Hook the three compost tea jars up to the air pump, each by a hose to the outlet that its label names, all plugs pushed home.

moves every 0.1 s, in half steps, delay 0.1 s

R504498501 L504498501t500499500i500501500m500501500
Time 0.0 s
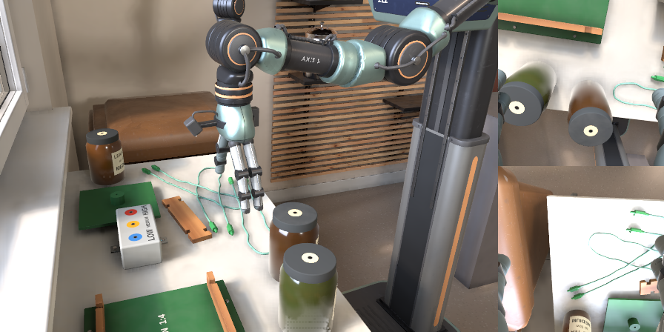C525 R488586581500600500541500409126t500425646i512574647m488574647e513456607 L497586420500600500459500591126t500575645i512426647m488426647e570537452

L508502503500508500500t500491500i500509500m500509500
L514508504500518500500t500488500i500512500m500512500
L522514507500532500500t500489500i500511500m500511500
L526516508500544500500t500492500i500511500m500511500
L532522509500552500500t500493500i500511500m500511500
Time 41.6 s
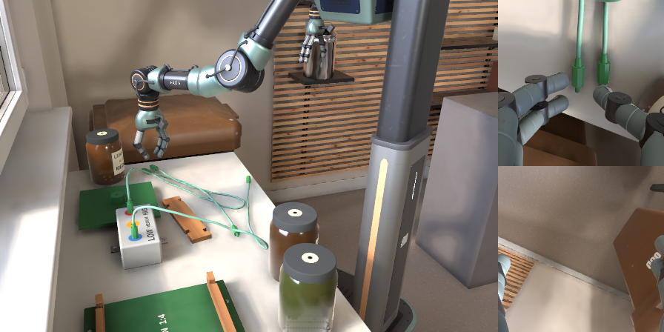C525 R567586700500600500436500424126t500425646i512574647m488574647e601456689 L427635564497600503426500432021t500520646i512481647m488481646e497561524

L504536501
L504534498
L502530497500500500500
L501516498
hold
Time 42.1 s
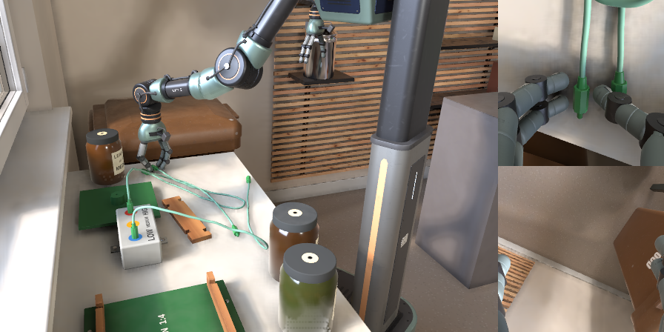C525 R567586700500600500436500424126t500425646i512574647m488574647e601456689 L429645564499600500427500432021t500520646i512481647m488481646e496561529

hold
hold
Lt500496500i500504500m500504500
Lt500495500
Li500505500m500504500
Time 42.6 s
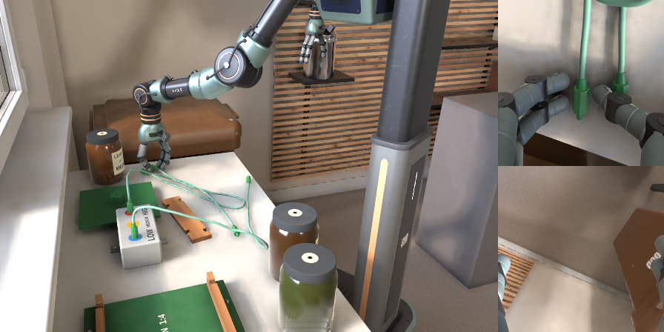C525 R567586700500600500436500424126t500425646i512574647m488574647e601456689 L429646564499600500427500432020t500519645i512482646m488482646e496561530

Lt500495500i500505500m500505500
Lt500495500i500504500
Lt500495500i500505500m500505500
L506506499t500500499i500505500m500499500
Lt500498499i500501500m500501499
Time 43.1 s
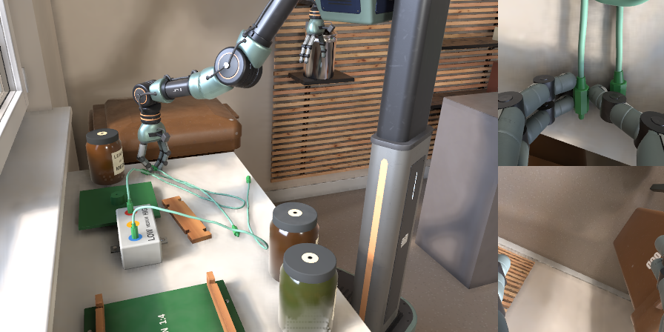C525 R567586700500600500436500424126t500425646i512574647m488574647e601456689 L428646564499600500427499432011t500515646i512488647m488487647e496561530

Lt500485494i500509496m500511496
Lt500472485i500517491m500521490
Lt500464478i500525486m500527486
R501498498 Lt500466478i500525486m500527486
Lt500467479
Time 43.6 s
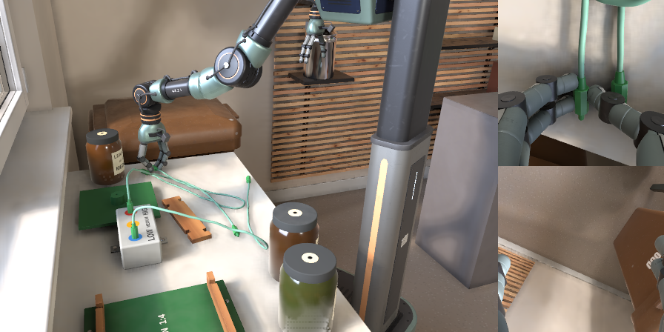C525 R567586700500600500436500424126t500425646i512574647m488574647e601456689 L429646564499600500427499432006t500513645i512490646m488488646e496561530

hold
hold
L506476494497502498500
L512452489491506499500
L523440469478516505500
L539444449461524508500
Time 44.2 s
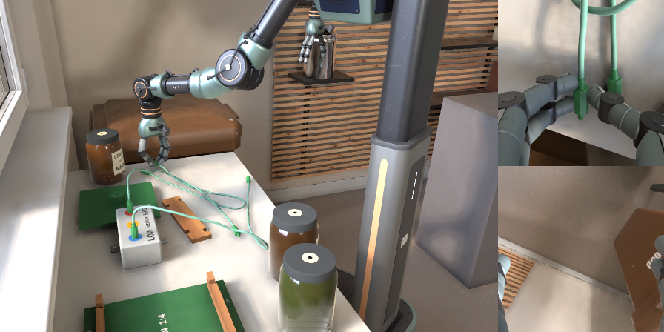C525 R567586700500600500436500424126t500425646i512574647m488574647e601456689 L430640562499600495424496435006t500513644i512490646m488488646e497562527

L549452434453526510500
L553458423449526512500
L555464414447524511500
L554468404446522512500
L547472397447520511500
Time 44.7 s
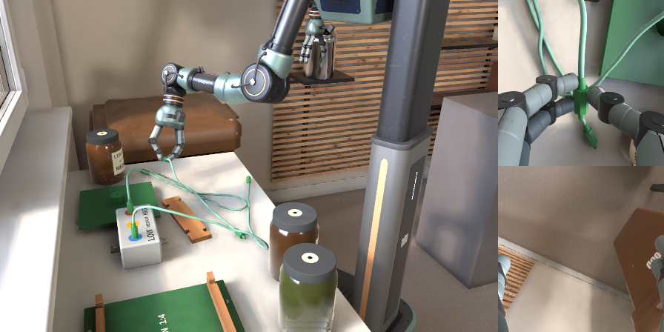C525 R567586700500600500435500424126t500425646i512574647m488574647e601456689 L443628542484588455414465462006t500513644i512490646m488488646e513568521

L544476390446522510500
L534480391448524509500
L524484391450526507500
L517486391450530507500
L510490398452532504500
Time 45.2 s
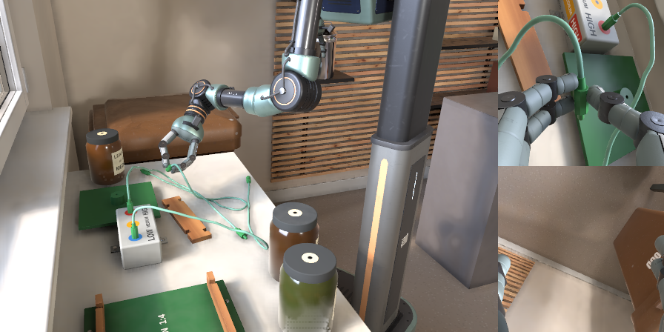C525 R567586700500600500436500424126t500425646i512574647m488574647e601456689 L451622513464557426414450503006t500513644i512490646m488488646e531570508

L507492399451532501500
L503494404454534501500
L499496411456534497500
L497496414456536495500
L492496421458536491500
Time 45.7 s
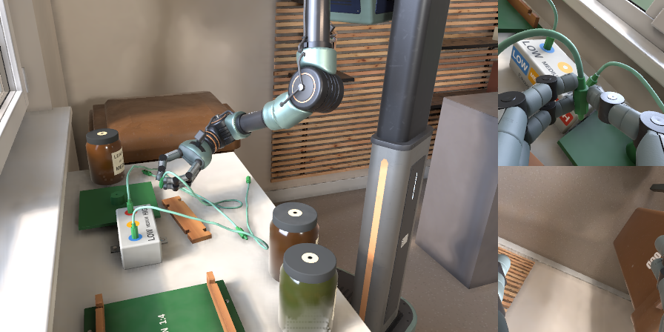C525 R567586700500600500436500424126t500425646i512574647m488574647e601456689 L451619487440524424422461550006t500513644i512490646m488488646e540565492

L489498423459536490500
L482500426459536490500
L475504433460536488500
L465508444464532486500
L461514457472526488500
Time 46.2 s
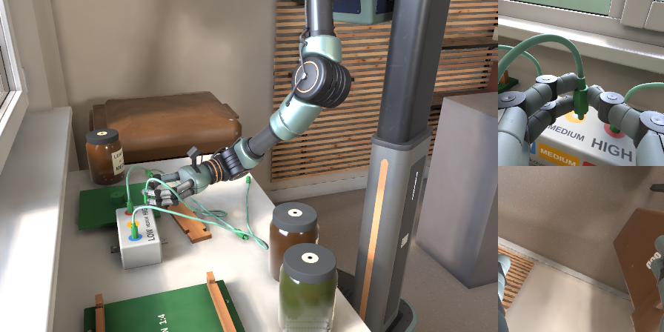C525 R567586700500600500436500424126t500425646i512574647m488574647e601457689 L446619468418505443443495582006t500513644i512490646m488488646e541556479

L465522472486516493500
L475526483495506497500
L488518492
hold
hold
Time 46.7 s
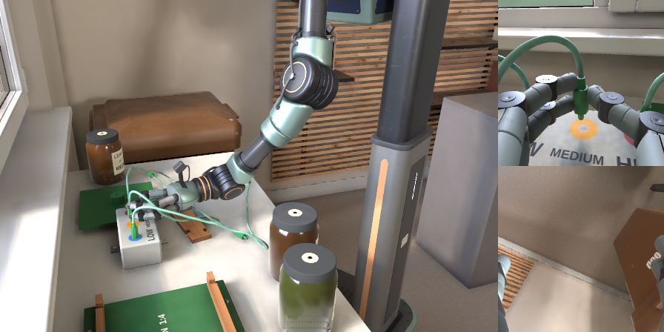C525 R567586700500600500436500424126t500425646i512574647m488574647e601457689 L439625463413504451451506587006t500513644i512490646m488488646e535558480

hold
L503504499503500499500
L501508503504500498500
L501510503502500497500
L502508501
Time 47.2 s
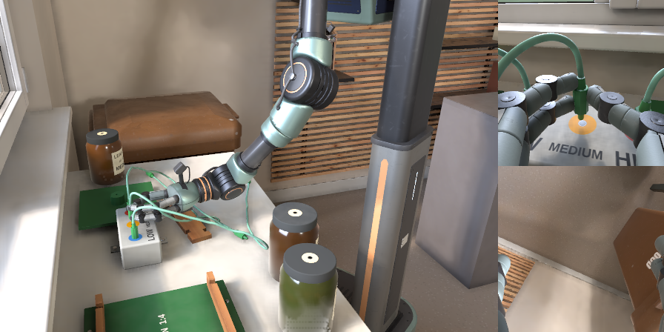C525 R567586700500600500436500424126t500425646i512574647m488574647e601457689 L439626464413506451451505587006t500513644i512490646m488488646e535558481

L503508499
L501508498
L502508497
L502510497501500498500
hold
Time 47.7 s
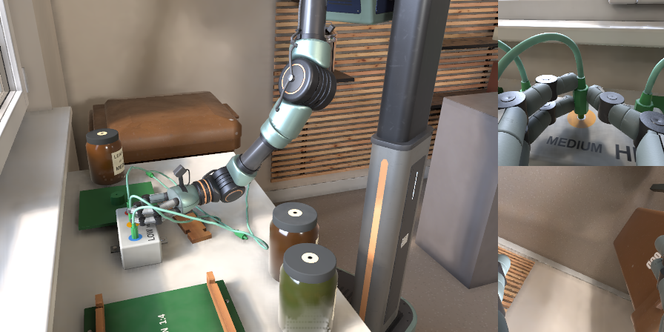C525 R567586700500600500436500424126t500425646i512574647m488574647e601456689 L439628464413506451451505587006t500513644i512490646m488488646e534559482

hold
hold
L503512495502500497500
L503518495
L503520495503498495500
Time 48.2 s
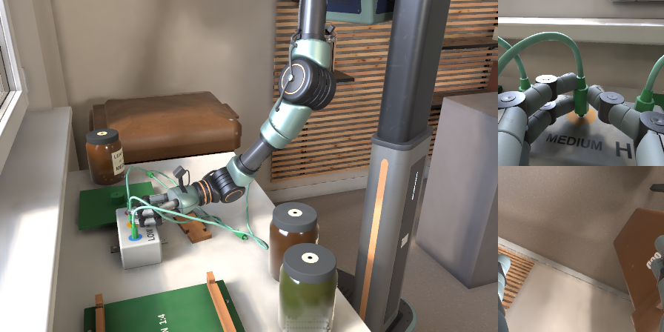C525 R568586700500600500436500424126t500425646i512574647m488574647e601457689 L439629464413507451451505587006t500513644i512490646m488488646e534559483

L506522494
L506526492502500494500
L506530492503500492500
L506530492
hold
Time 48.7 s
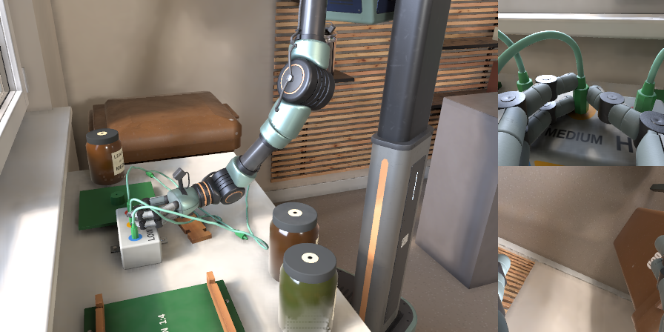C525 R568587701500600500435500424126t500425646i512574647m488574647e601457689 L439630464413508451451505587006t500513644i512490646m488488646e533560484

hold
L503510495500500500500t500470482i500522488m500524488
L502498497499500504500t500483492i500511495m500512494
L501496498t500500499i500497499m500498499
L506494499t500507501i500492501m500494500
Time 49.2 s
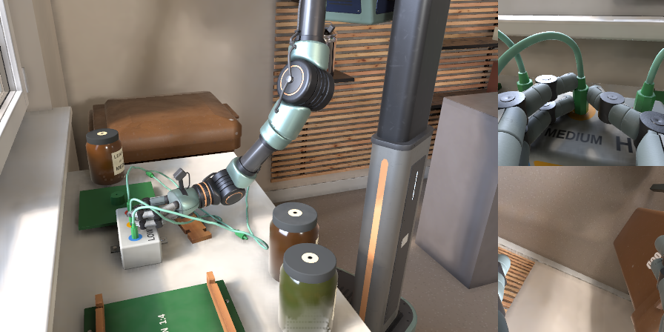C525 R567586700500600500436500424126t500425646i512574647m488574647e601457689 L439630464413506451451505587007t500513645i512490646m488488646e533560484

L525488509t500507501i500491501m500493501
L550480526t500507501
L575470542502496501500t500503500m500498500
L583458552508492503500t500500501
L570460561520482506500t500499500i500499500
